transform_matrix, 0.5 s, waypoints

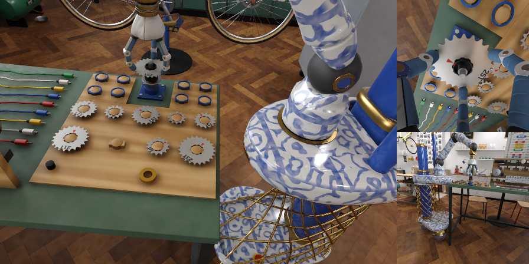R 478 -231 969, 1 0 -100, 23 97 0, 84, tips 0 -49 146, 45 26 147, -43 25 147. Base. Camera 460 484 1401, -15 -69 -71, -99 13 8
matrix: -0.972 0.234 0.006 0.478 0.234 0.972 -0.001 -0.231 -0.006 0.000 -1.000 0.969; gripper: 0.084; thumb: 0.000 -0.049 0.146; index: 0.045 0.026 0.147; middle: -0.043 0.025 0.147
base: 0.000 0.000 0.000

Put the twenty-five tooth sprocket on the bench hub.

matrix: -0.972 0.235 0.006 0.479 0.235 0.972 -0.001 -0.231 -0.006 0.000 -1.000 0.955; gripper: 0.069; thumb: 0.000 -0.039 0.145; index: 0.032 0.018 0.145; middle: -0.031 0.018 0.146
